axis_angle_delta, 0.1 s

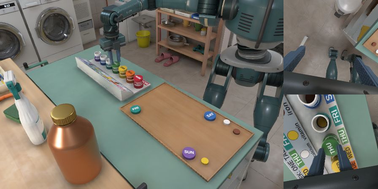R 282 -593 76, -1 -1 -100, -85 53 0, 27. L 446 242 235, 0 0 -100, 0 -100 0, 110. Base. Camera 1046 -31 596, -69 -38 -62, -45 89 -5

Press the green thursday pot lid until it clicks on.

right position: -0.1 -0.2 -1.1; rotation: 0.77 -0.32 -0.55 0.1
base: 0.0 0.0 0.0
